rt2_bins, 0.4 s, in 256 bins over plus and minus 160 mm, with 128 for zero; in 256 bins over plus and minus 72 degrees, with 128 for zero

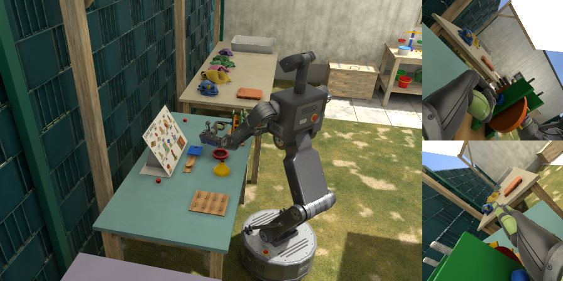R 570 -4 129, 85 52 -1, 52 -85 0, 29, tips 56 104 74, 27 143 97, 4 153 102, -17 145 97, -40 123 85. L 531 82 112, -32 -95 4, -95 32 -6, 0, tips 21 -44 80, 18 -48 124, 6 -44 75, -10 -40 67, -22 -38 60. Base. Camera -1195 1392 1282, 71 -48 -52, -55 -84 2

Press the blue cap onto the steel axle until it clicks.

0 129 129 128 128 128 128 177 128 128 128 128 128 128 128 128 128 128 128 128 128 128 128 128 128 128 128 128 128 255 128 128 128 128 128 128 128 128 128 128 128 128 128 128 128 128 128 128
